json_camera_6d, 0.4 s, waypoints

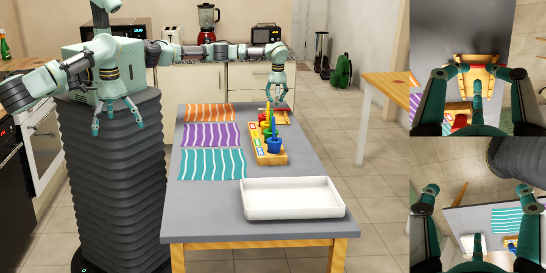R -284 -42 1310, 3 91 41, 61 -34 72, 142, tips 0 -82 147, 71 41 147, -71 41 147. L 352 -180 2020, 3 91 41, 91 -20 37, 34, tips 0 25 147, 22 -13 147, -22 -13 147. Base. Camera 739, -3 -91 -41
{"right": {"position": [-0.284, -0.042, 1.310], "rotation": [-0.796, -0.228, 0.561, 0.605, -0.339, 0.720], "gripper": 0.142, "thumb": [0.000, -0.082, 0.147], "index": [0.071, 0.041, 0.147], "middle": [-0.071, 0.041, 0.147]}, "left": {"position": [0.352, -0.180, 2.020], "rotation": [-0.420, -0.361, 0.833, 0.907, -0.196, 0.372], "gripper": 0.034, "thumb": [0.000, 0.025, 0.147], "index": [0.022, -0.013, 0.147], "middle": [-0.022, -0.013, 0.147]}, "base": [0.000, 0.000, 0.000]}

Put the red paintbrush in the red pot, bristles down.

{"right": {"position": [-0.284, -0.042, 1.310], "rotation": [-0.796, -0.227, 0.561, 0.605, -0.339, 0.720], "gripper": 0.142, "thumb": [0.000, -0.082, 0.147], "index": [0.071, 0.041, 0.147], "middle": [-0.071, 0.041, 0.147]}, "left": {"position": [0.354, -0.140, 2.037], "rotation": [-0.420, -0.361, 0.833, 0.907, -0.196, 0.372], "gripper": 0.034, "thumb": [0.000, 0.025, 0.147], "index": [0.022, -0.013, 0.147], "middle": [-0.022, -0.012, 0.147]}, "base": [0.000, 0.000, 0.000]}
